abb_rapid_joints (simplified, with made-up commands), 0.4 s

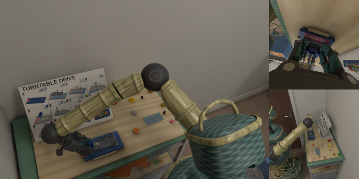R joints 120 -20 67 87 -55 -97 0, 503 289 61, 2 -58 -82, 100 5 -1, 48. Torso joints 483. Camera -80 359 1059, 63 -32 -71, -37 -92 8
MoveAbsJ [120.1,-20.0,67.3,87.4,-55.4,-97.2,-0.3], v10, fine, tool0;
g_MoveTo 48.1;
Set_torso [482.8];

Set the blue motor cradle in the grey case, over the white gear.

g_MoveTo 63.1;
